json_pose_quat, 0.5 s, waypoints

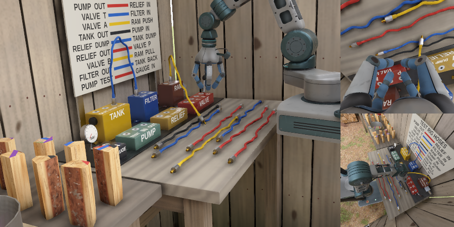R 557 -46 135, 8 1 -100, 79 61 7, 33, tips 0 -26 158, 26 0 157, 0 26 158, -26 0 158. Base. Camera -335 1281 445, 62 -74 -26, -78 -63 -7
{"arm": {"position": [0.557, -0.046, 0.135], "rotation": [0.034, 0.444, 0.895, 0.020], "gripper": 0.033, "thumb": [0.000, -0.026, 0.158], "index": [0.026, 0.000, 0.157], "middle": [0.000, 0.026, 0.158], "ring": [-0.026, 0.000, 0.158]}, "base": [0.000, 0.000, 0.000]}

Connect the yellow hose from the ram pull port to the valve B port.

{"arm": {"position": [0.530, 0.050, 0.102], "rotation": [-0.100, 0.547, 0.831, -0.020], "thumb": [0.000, -0.025, 0.158], "ring": [-0.027, 0.000, 0.158]}, "base": [0.000, 0.000, 0.001]}
